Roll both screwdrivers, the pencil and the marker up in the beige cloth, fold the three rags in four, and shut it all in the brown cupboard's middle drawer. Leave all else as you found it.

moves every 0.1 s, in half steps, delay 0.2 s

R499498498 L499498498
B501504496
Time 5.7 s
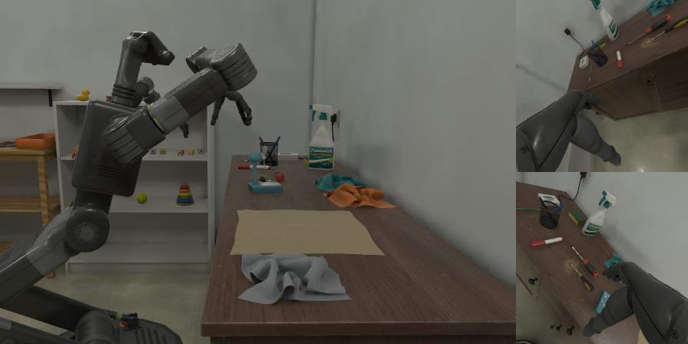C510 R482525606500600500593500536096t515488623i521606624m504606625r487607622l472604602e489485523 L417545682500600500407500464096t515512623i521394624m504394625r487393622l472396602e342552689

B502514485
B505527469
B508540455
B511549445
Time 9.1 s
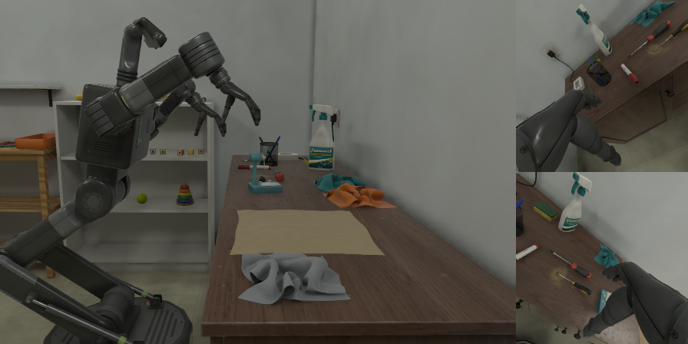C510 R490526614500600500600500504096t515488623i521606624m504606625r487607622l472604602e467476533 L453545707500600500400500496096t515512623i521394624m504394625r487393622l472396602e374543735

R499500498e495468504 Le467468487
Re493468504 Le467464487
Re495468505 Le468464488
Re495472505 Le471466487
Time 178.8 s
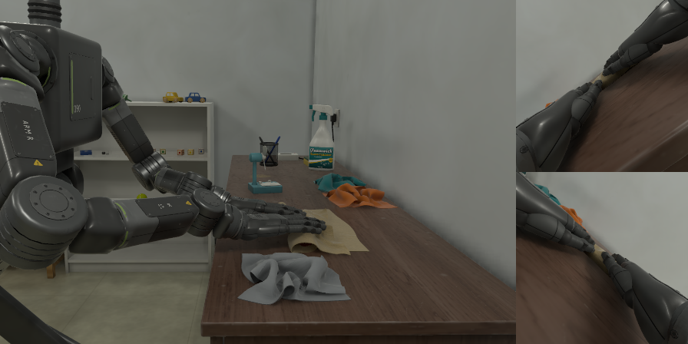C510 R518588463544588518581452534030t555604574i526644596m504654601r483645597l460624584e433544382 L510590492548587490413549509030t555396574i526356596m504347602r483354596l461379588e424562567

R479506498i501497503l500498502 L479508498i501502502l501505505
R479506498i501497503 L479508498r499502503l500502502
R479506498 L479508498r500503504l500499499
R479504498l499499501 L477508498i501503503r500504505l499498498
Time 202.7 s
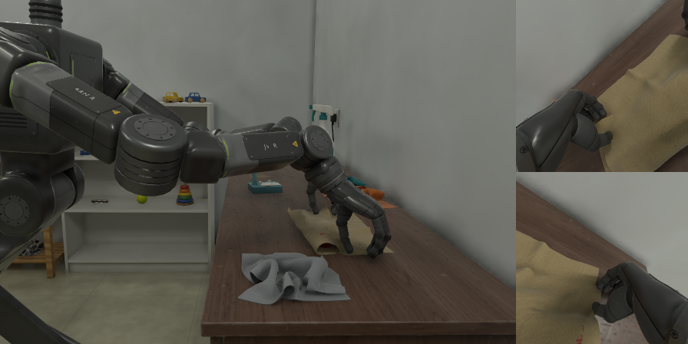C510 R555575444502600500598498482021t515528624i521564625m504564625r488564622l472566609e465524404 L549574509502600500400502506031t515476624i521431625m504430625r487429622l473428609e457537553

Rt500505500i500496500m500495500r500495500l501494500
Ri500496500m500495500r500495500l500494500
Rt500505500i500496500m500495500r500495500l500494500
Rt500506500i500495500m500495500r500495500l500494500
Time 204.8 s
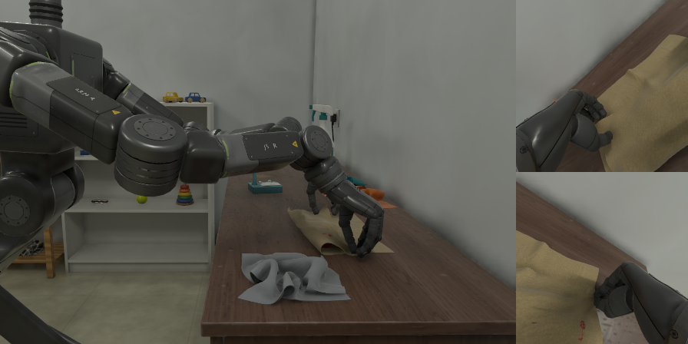C510 R555575444502600500598498483000t514535624i521547625m504546624r488547622l472549610e464524403 L549574509502600499400502506031t515476624i521431625m504430625r487429622l473428609e457537553

hold
Ri499495498
R498506494
hold
hold
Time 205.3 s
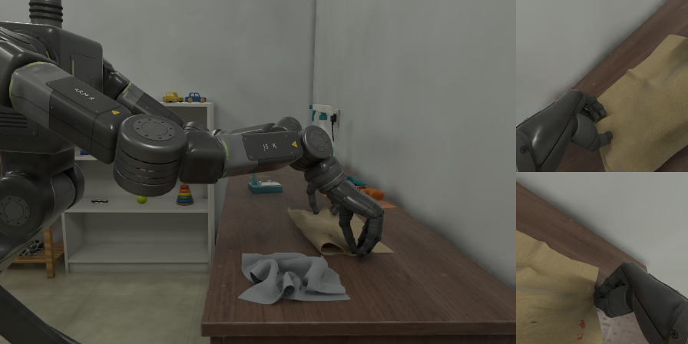C510 R555575444502600500598498483000t514536624i521548625m504545624r488547622l472549610e464524403 L549574509502600499400502506031t515476624i521431625m504430625r487429622l473428609e457537553

R496506495
hold
R496506495
hold
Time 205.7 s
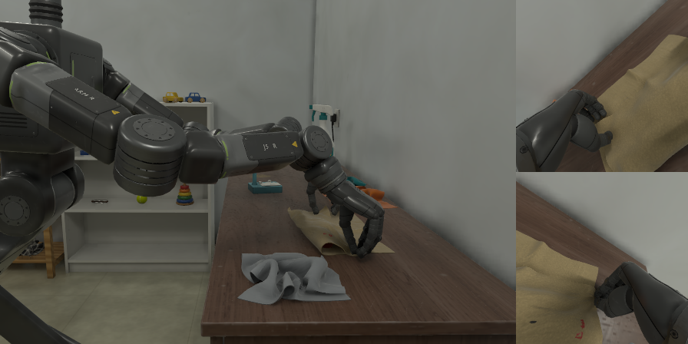C510 R555575444502600500598498483000t514536624i521548625m504545624r488547622l472549610e464524403 L549574509502600499400502506031t515476624i521431625m504430625r487429622l473428609e457537553

hold
R496506495
hold
hold
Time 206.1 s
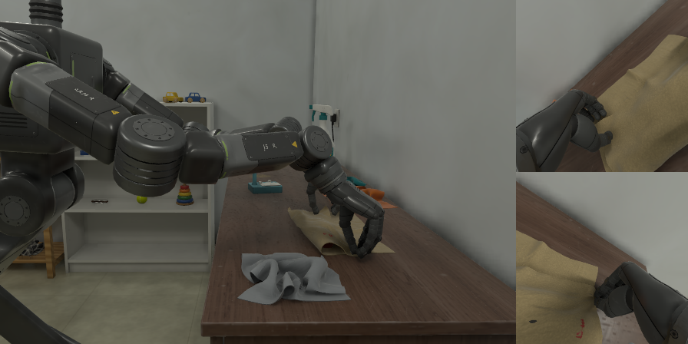C510 R555575443502600500598498483000t514536624i521548625m504545624r488547622l472549610e464524403 L549574509502600499400502506031t515476624i521431625m504430625r487429622l473428609e457537553

hold
hold
hold
hold
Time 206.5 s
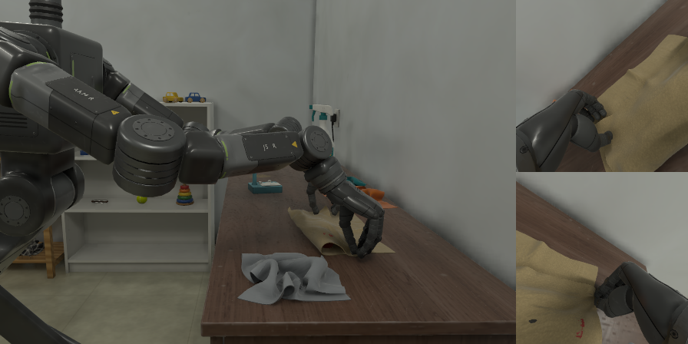C510 R555575443502600500598498483000t514536624i521548625m504545624r488547622l472549610e464524403 L549574509502600499400502506031t515476624i521431625m504430625r487429622l473428609e457537553

hold
hold
Lt500497500i500502500m500503500r500504500l500503500
Lt500495500i500504500m500505500r500506500l500505500
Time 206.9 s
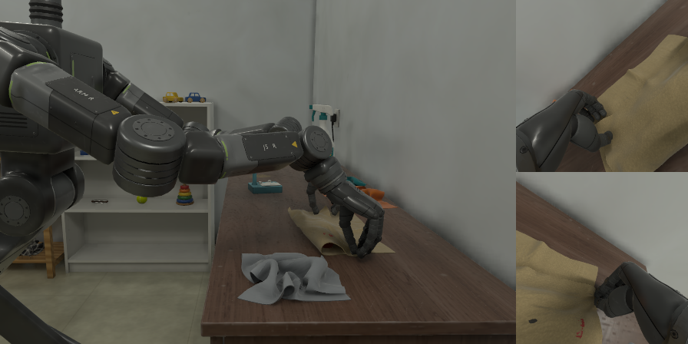C510 R555575443502600500598498483000t514536624i521548625m504545624r488547622l472549610e464524403 L549574509502600499400502506031t515476624i521431625m504430625r487429622l473428609e457537553

hold
Lt500496500i500504500m500505500r500506500l500505500
Lt500496500i500504500m500505500r500506500l500505500
Lt500496500m500505500r500506500l500506500
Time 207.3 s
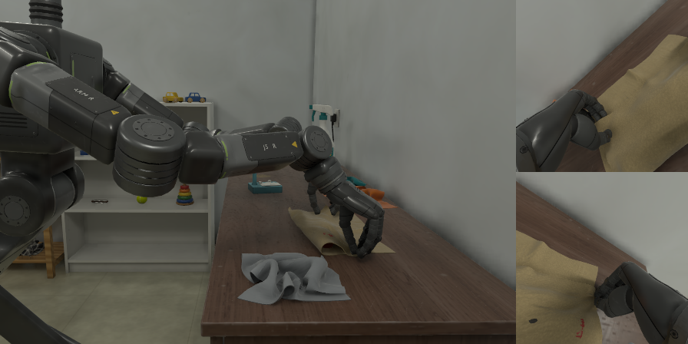C510 R555575443502600500598498483000t514536624i521548625m504545624r488547622l472549610e464524403 L549574509502600499400502506022t515472624i521434625m504435625r487435622l473432609e457537553

Lt500496500i500504500m500505500r500506500l500506500
Lt500496500i500504500m500505500r500506500l500506500
Lt500496500i500504500m500505500r500506500l500506500
Lt500496500i500504500m500505500r500506500l500506500
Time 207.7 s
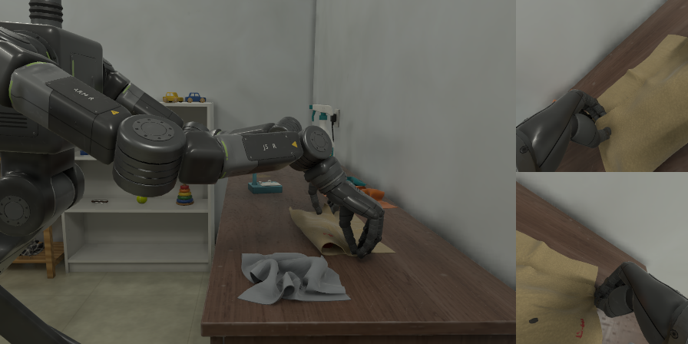C510 R555575443502600500598498483000t514536624i521548625m504545624r488547622l472549610e464524403 L549574509502600499400502506013t515467624i521439625m504441625r487442622l472440609e457537553

Lt500495500i500504500m500505500r500506500l500506500
Lt500495500i500504500m500505500r500506500l500506500
Lt500495500i500504500m500505500l501505500
Lt500495500i500505500m500505500
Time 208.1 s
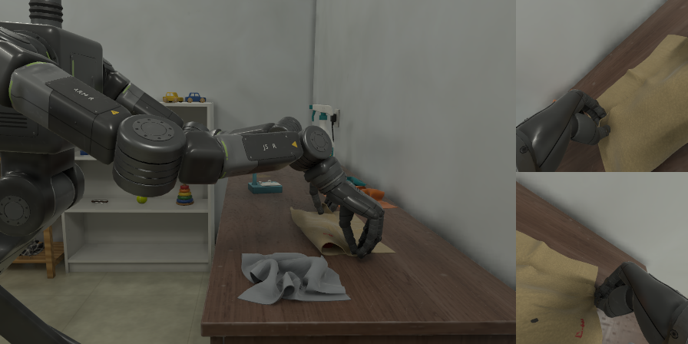C510 R555575443502600500598498483000t514536624i521548625m504545624r488547622l472549610e464524403 L549574509502600499400502506001t515462625i521444625m504448625r487451622l472448610e457537553

Lt500493500i500506500m500505500
Lt500494499i500507499
Lt500496499i500508498
Lt501489497i499507498m501505498
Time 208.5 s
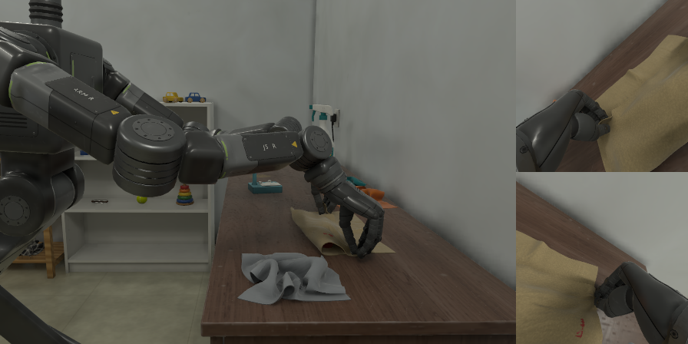C510 R555575443502600500598498483000t514536624i521548625m504545624r488547622l472549610e464524403 L549574509502600499400502506000t515462626i521446627m503450627r487453622l473451610e457537553

Lt501484495i499507497m501506496
Lt501481494i499508497m501507496
hold
hold
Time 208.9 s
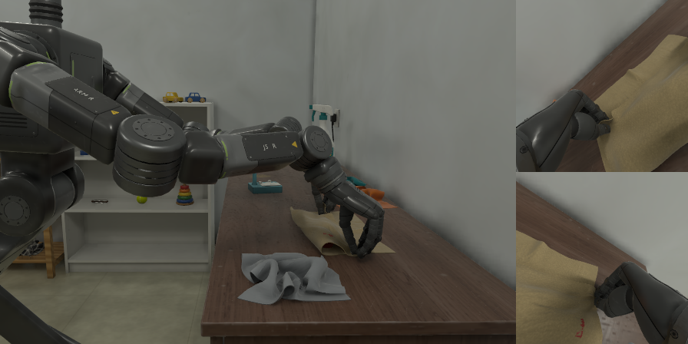C510 R555575443502600500598498483000t514536624i521548625m504545624r488547622l472549610e464524403 L549574509502600499400502506000t515462626i521447626m504450627r487453622l473451610e457537553

L498498501
L496498501
hold
hold
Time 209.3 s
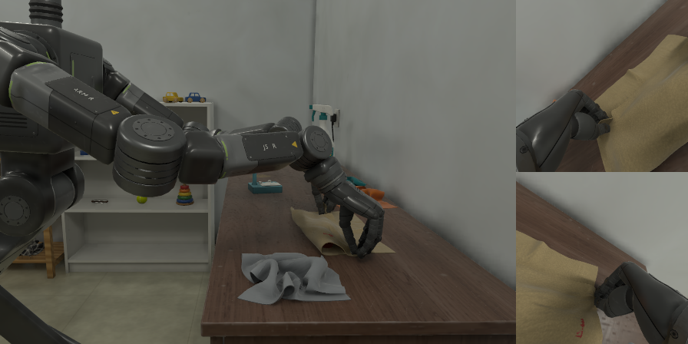C510 R555575443502600500598498483000t514536624i521548625m504545624r488547622l472549610e464524403 L549574510502600499400502506000t515462626i522447626m503450627r487453622l473451610e457537553

L496498499
hold
hold
hold
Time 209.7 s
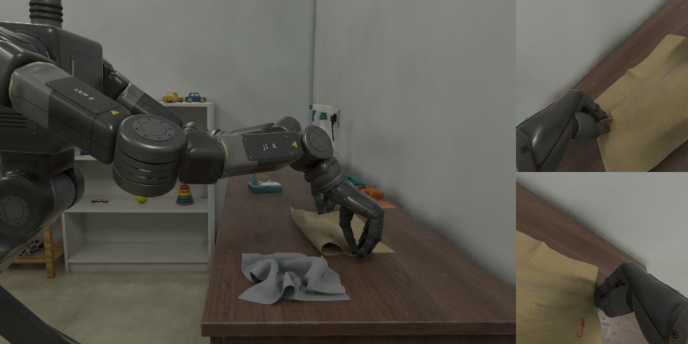C510 R555575443502600500598498483000t514536624i521548625m504545624r488547622l472549610e464524403 L548574509502600500400502506000t515462626i522447626m503450627r487453622l473451610e457538553

L496498501
hold
hold
L498500501
L496500499
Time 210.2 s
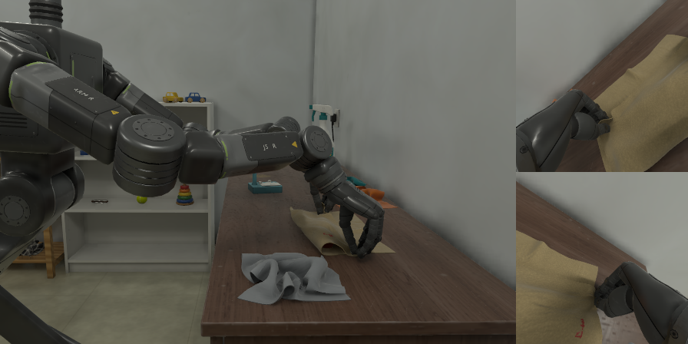C510 R555575443502600500598498483000t514536624i521548625m504545624r488547622l472549610e464524403 L548574510502600499400502506000t515462626i522447626m503450627r487453622l473451610e457538553

hold
hold
hold
L498498501
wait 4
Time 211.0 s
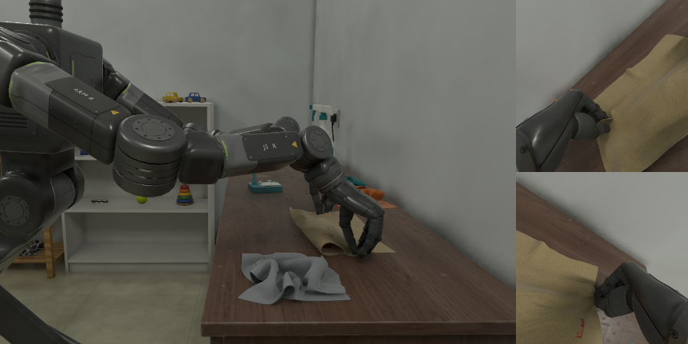C510 R555575443502600500598498483000t514536624i521548625m504545624r488547622l472549610e464524403 L548574509502600499400502506000t515462626i522447626m503450627r487453622l473451610e457538554

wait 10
L499500498
hold
hold
L498498501
